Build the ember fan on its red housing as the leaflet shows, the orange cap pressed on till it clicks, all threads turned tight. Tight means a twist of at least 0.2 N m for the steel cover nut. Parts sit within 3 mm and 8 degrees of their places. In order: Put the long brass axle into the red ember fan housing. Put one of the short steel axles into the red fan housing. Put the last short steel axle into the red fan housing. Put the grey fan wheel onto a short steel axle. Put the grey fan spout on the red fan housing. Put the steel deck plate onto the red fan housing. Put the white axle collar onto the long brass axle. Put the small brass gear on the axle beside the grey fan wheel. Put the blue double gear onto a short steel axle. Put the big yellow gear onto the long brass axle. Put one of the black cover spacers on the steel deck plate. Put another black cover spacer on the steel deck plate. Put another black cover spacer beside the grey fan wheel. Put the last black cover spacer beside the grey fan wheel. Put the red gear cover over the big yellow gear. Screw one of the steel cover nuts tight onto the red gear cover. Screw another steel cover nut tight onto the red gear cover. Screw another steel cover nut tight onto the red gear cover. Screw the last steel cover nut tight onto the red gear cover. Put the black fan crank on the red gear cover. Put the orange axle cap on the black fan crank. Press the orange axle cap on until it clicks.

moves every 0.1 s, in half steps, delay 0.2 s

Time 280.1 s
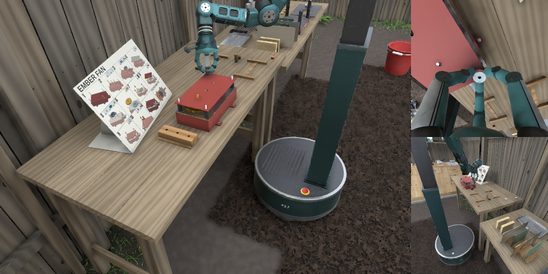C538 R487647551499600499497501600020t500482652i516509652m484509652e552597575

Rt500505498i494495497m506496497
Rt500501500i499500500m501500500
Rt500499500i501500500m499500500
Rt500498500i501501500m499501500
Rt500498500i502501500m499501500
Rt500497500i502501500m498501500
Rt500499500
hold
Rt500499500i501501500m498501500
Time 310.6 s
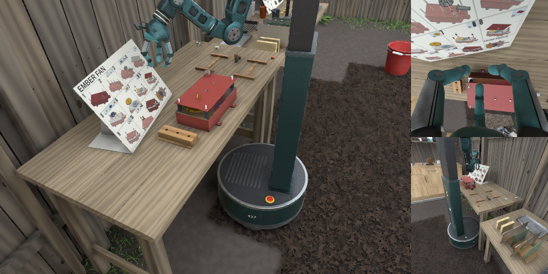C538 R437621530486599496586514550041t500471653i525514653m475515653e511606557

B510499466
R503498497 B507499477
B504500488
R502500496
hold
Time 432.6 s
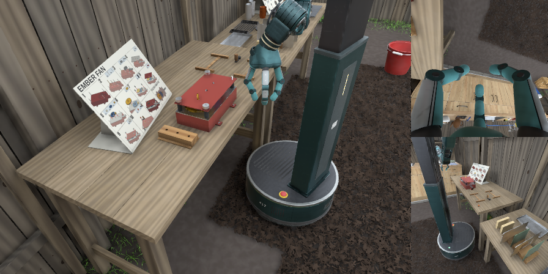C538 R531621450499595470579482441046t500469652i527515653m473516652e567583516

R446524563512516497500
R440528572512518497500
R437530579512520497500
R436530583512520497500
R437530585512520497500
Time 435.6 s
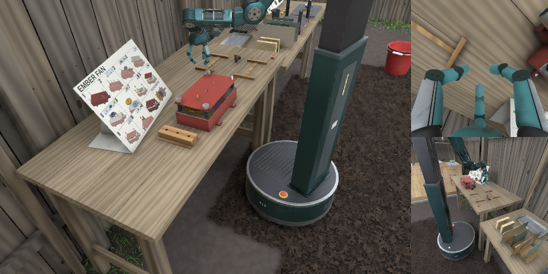C538 R482654595503600506460507409046t500469652i527515653m473516652e539594576

R520518545504508499500
R512510528502504500500
R505504513
R501502504
hold
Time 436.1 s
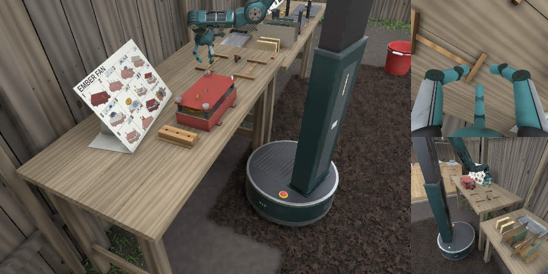C538 R486659606504600507453508412046t500469652i527515653m473516652e541595580

hold
R500506500500502500500
R500516500
R500532500
R500544500
R500550500
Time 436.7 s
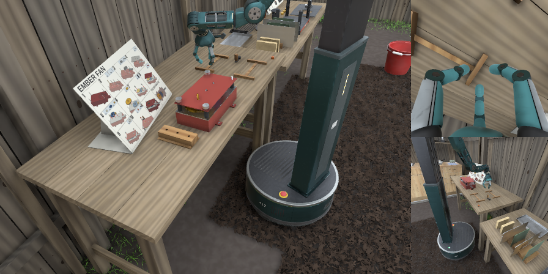C538 R486662607504600507452508413046t500469652i527515653m473516652e540595580

R498546500
R500536500
R500524500
hold
R500502500
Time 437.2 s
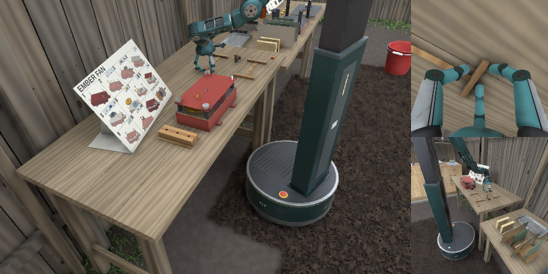C538 R486673607504600507452508413045t500469652i526515653m473516652e536592581

hold
Ri501501500
Rt500502500i498499500m502499500
Rt500504500i496498500m504498500
hold
Rt500504500i496498500m504498500
Rt500504500i496498500m504498500
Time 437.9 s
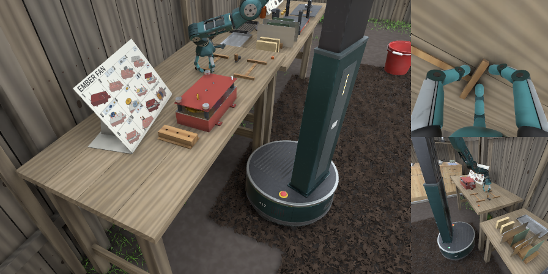C538 R486673606504600507452508413039t500472652i524514652m476514652e536591581

Rt500504500i496498500
Rt500504500i496498500m504498500
Rt500504500i496498500m504498500
Rt500504500i496498500
Rt500504500i496498500m504498500
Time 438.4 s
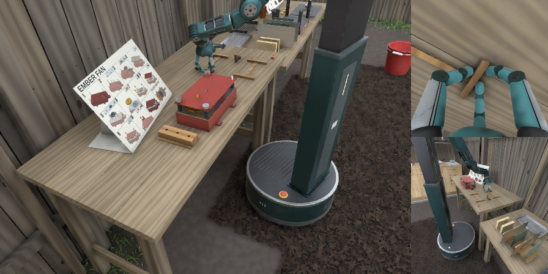C538 R486673607504600507452508413027t500478652i519511652m481511652e536591581

Rt500504500i496498500m504498500
Rt500499500i496498500
Ri501500500m504498500
Rm504497500
Rm504498500
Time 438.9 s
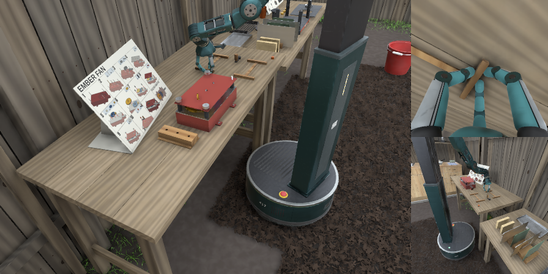C538 R486673607504600507452508413021t500479652i515509652m485508652e536591581

Rm505497500
Rm505497500
R502502500m505497500
Rm506497499
Rt500501500m506496499
Ri499500500m503498499
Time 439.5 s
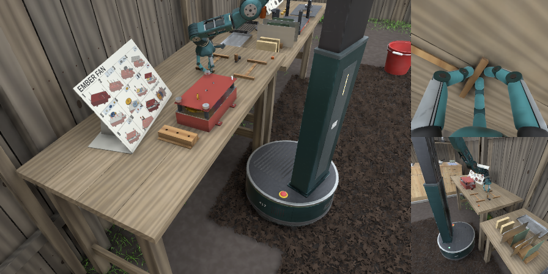C538 R486673607504600507452508413019t500478653i517510652m490506654e536591581

Rt500509496i490494495m511494493
Rt500517492i482489489m519489486
Rt500521489i478487485m524486481
Ri486492491
Ri489494493m521487483
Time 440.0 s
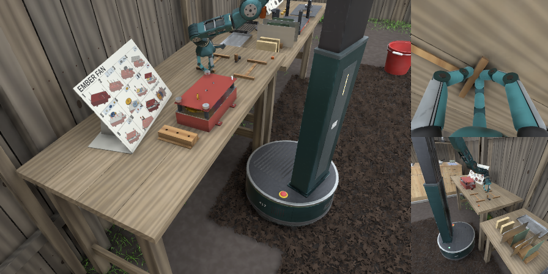C538 R486673607504600507452508413007t500478652i506504647m494503651e536592581

Ri488493492m521488484
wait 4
R500496500
R500492500
R500490500
R500488500
R500490500
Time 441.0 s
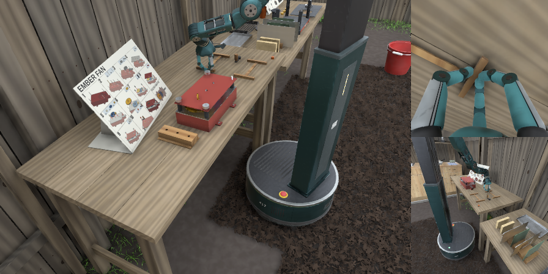C538 R486672606504600507452508413007t500478652i506503647m495503651e537592581

hold
hold
R500498500
R500490500
R500480500502500500500
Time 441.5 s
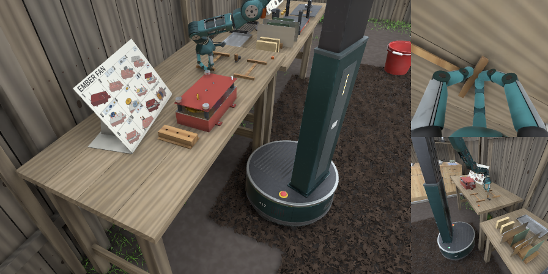C538 R486671606504600507452508413007t500478652i506503647m495503651e537593581

R500472500
R502466500
R502464500
R500468500
R500480500
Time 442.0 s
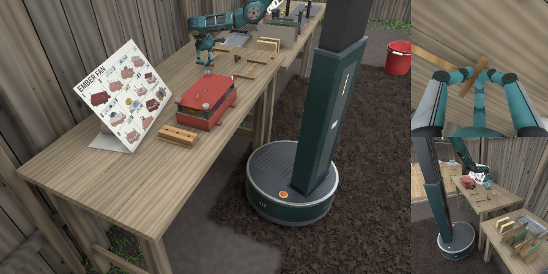C538 R486663606504600508452509413007t500478652i506503647m495503651e540594580

hold
hold
hold
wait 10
R498510500
R498522500498500498500
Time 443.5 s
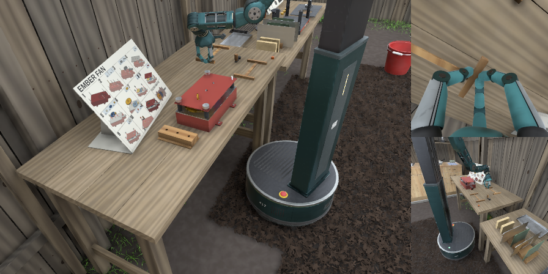C538 R486661606504600508452509413007t500478652i506503647m495503651e540595580

R494538501495500497500
R494548499493498497500
R496544499
R496530501496500499500t500520490
R498514500t500514493i495497496m512493490
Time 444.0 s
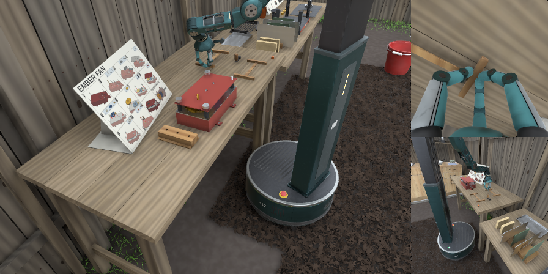C538 R485670606506600504453507412007t500478652i506503647m495503651e535591581

Rt500503498i508505503m495503498
Rt500495500i517510505m483510501
Rt500493501i519511506m481511502
Rt500493501i514508504m481511503
Rt500497500i506503501m492504501
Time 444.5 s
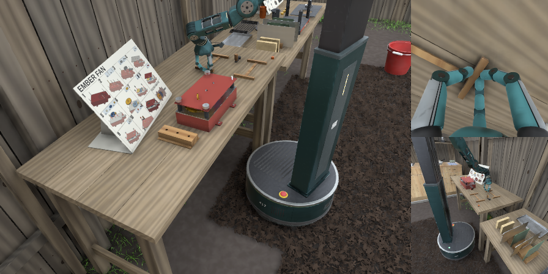C538 R485672606507600503453506412023t500476652i516509650m486508651e533589582

Rm499501500
R500500500500500502500i499500500
R502506500503500505500
R502510500504502507500
hold
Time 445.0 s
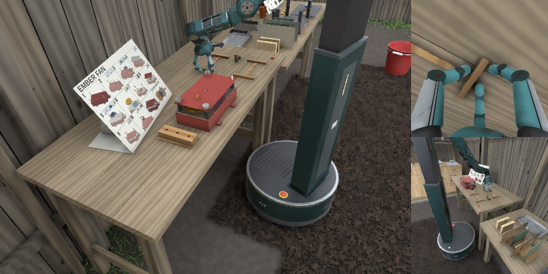C538 R485672606506600503453505412041t500471652i525514653m475515653e534590582

hold
R500504500
hold
Rt500502500i498499500m502499500
Rt500504500i496498500m504498500
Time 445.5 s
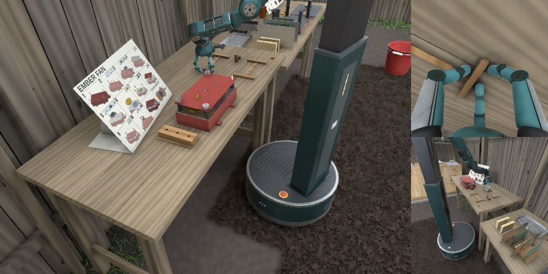C538 R485673606503600504452505412040t500471652i524514652m475514652e535591581

Rt500504500
Rt500504500i496498500m504498500
Rt500504500i496498500m504498500
Rt500504500i496498500m504498500
Rt500504500i496498500m504498500
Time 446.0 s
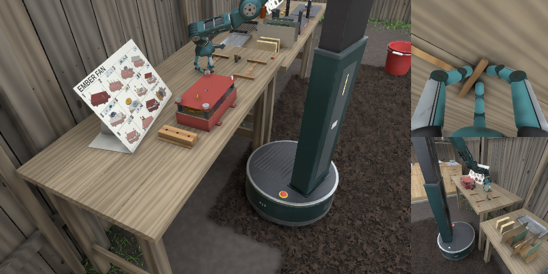C538 R485673606503600504452505412031t500476652i521512652m479512652e535591581

Rt500504500i496498500m504498500
Rt500504500i496498500m504498500
Rt500499500i496498500m504498500
Ri496498500m501499500
Ri496497500m499501500
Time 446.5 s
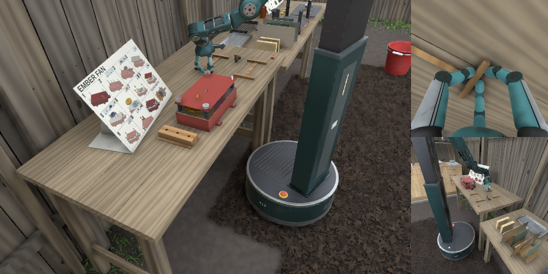C538 R485673606503600504452505412021t500481653i517510652m484509652e535591581

Ri496498500
Ri496497500
R500504502i495497500
Ri495497500
Ri495497500
Ri494497500
Ri494497499
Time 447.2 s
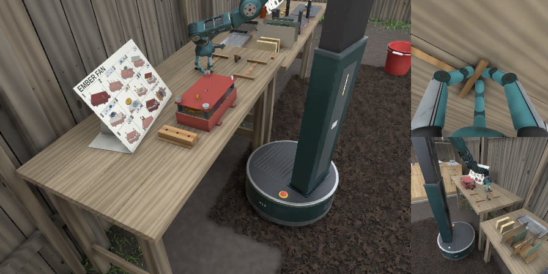C538 R485673606503600504452505412019t500478653i511506653m484510652e535591581

hold
Rt500507497i491495494m507496496
Rt500513495i485491490m514492493
Rt500517492i481489486m518490490
hold
Rm508495495
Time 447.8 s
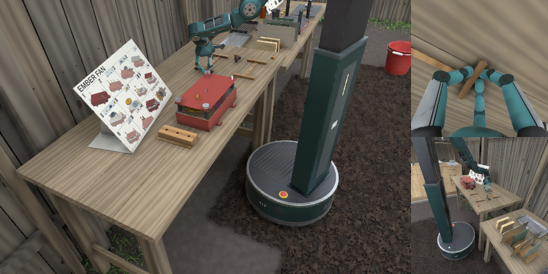C538 R485673606503600504452505412009t500478653i507504652m492505648e535591581

hold
Rm507496496
hold
R500498502
R500492502
R500484500
R500478500
R502470500m509495495
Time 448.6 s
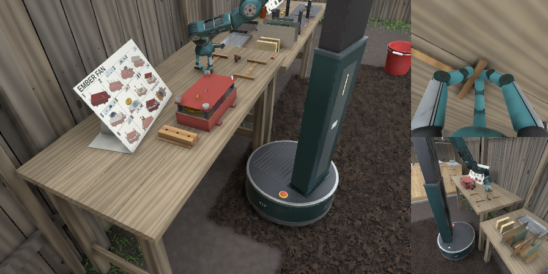C538 R485672606503600504452505413008t500478652i506504651m493504648e536592581

R500466500
R500466500
R500468500
R500474500
R500484500
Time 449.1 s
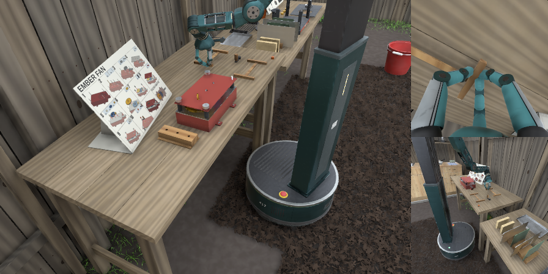C538 R485663606503600504452505412008t500478652i506504651m494504648e539594581

R500492500
hold
hold
hold
R500490500
R500476500
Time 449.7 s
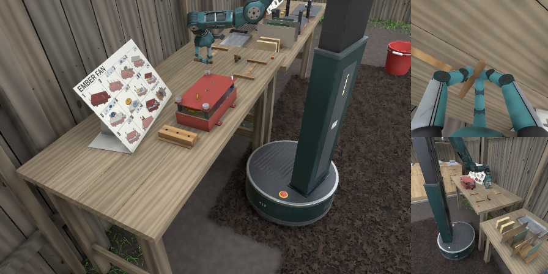C538 R485661606503600504452505412008t500478652i506504651m494504648e540594581

R502456498500498500500
R502442491500494500500
R506444472498482500500
R512458452498470500500
R518472443498464500500
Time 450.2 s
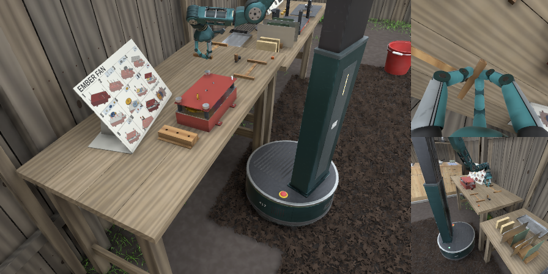C538 R485651605502600504455505411008t500478652i506504651m494504648e542596579

R522478442498462500500
R524482442498462498500
R525486444498462498500
R527488445498462500500
R529486445498462500500
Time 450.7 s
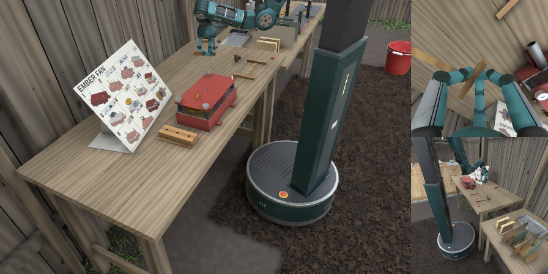C538 R491644590501600503487503401008t500478652i506503651m494504648e553602573

R529484443498462500500
R530484440500462500500
R530484438500462500500
R530484438500462498500
R531484436498462498500
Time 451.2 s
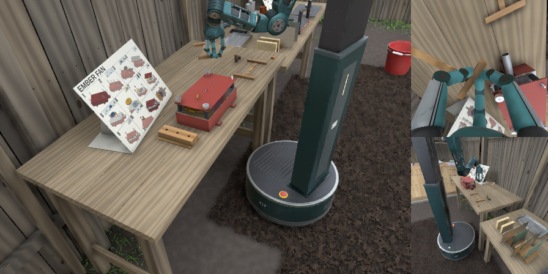C538 R498640574500600502522502402008t500478652i506503651m494504648e564606569

R531486434498462500500
R530486432498462500500
R530486432498462498500
R530486432498462498500
R530488432498462500500
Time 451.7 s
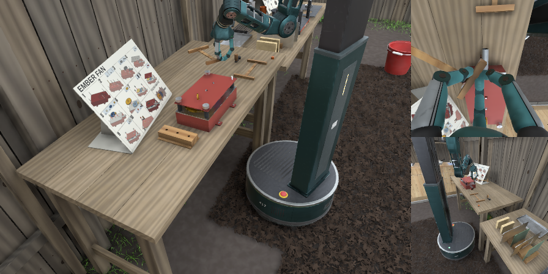C538 R506636557499600501555501416008t500478652i506503651m494504648e571607566

R530490432498462500500
R531492434498462500500
R531492436498462500500
R532492438500462500500
R532492440500462500500
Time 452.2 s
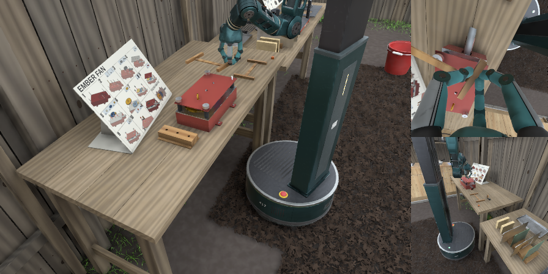C538 R514633539499600500580501440008t500478652i506503651m494504648e575608564

R532492440498464500500
R532494440498464500500
R532494440498462502500
R532494442500462502500
R532492442500462502500
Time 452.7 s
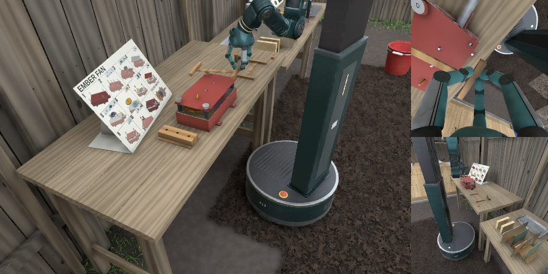C538 R523632523498600500596501471008t500478652i506503651m494504648e577608561

R532492440498462502500
R534494439498462502500
R536494439498462502500
R536492439499462504500
R534490439497462505500
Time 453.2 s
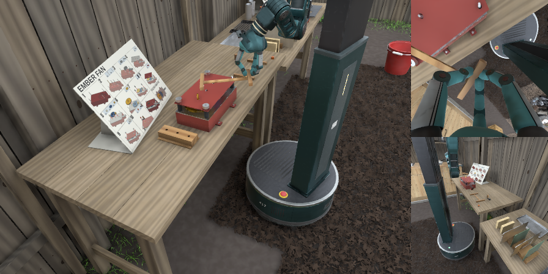C538 R532630507496600499600504506008t500478652i506503651m494504648e579607557

R534490439497462505500
R534490439497464507500
R536492439495464507500
R534492439495464507500
R533492444496464509500
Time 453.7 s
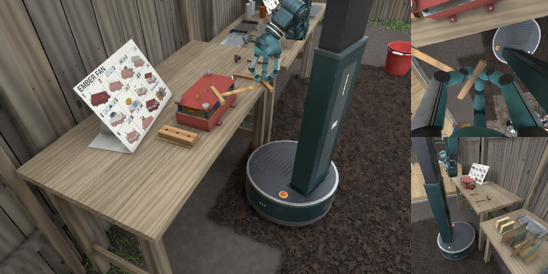C538 R541627490492600496591509540008t500478652i506503651m494504648e581606552

R529492453494470510500
R523492462493476508500
R515496474495484505500
R509498484497490505500
R505498493498494502500
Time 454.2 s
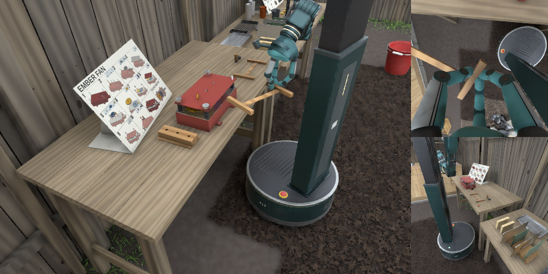C538 R548626477486598489576518563008t500478652i506503651m494504648e583606549

hold
R500500500
hold
hold
R500502500
R500508500e500508500
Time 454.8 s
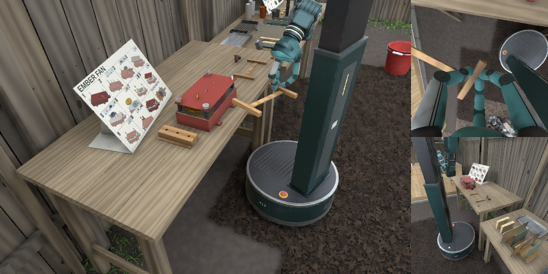C538 R549626475485598488573519565008t500478652i506503651m494504648e583606550

R500516500e500518500
R500522502e500524500
R500528500e500530500
R500534500e500536500
R500542500e500540500
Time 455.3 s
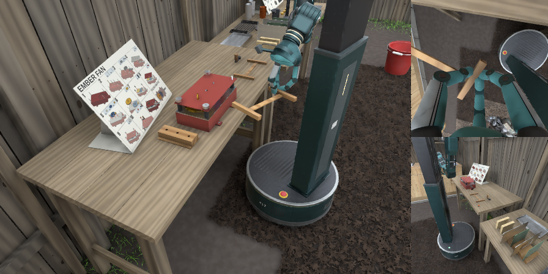C538 R549630475485598488573519565008t500478652i506503651m494504648e583610550

R500546500e500542502
R500552500e501544504
R500548500e501544504
R500544500e500542502
R500540500e500542500
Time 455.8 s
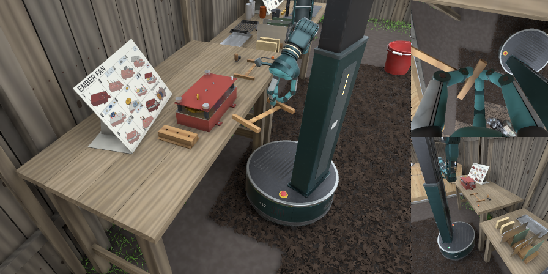C538 R549643475485598488573519565008t500478652i506503651m494504648e583622550

R500540500e500542500
R500540500e500542500
R500542500e500542500
R500540502e500542500
R500542502e500542500
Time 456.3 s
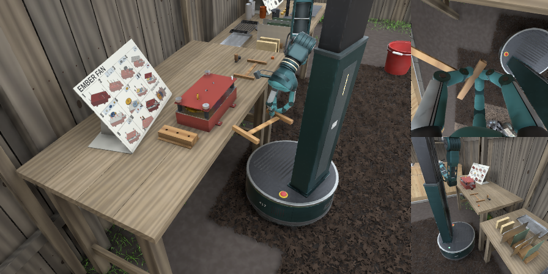C538 R549654475485598488573519565008t500478652i506503651m494504648e583633550

R500540500e500542498
R500542500e500542500
R500540500e500542500
R500540500e500542500
R500542500e500542500
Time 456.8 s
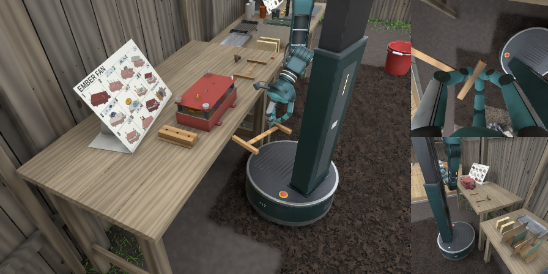C538 R549666475485598488574519565008t500478652i506503651m494504648e583644550

R500542500e500542500
R500542500e500542500
R500540500e500542500
R500540500e500542500
R500542500e500542500
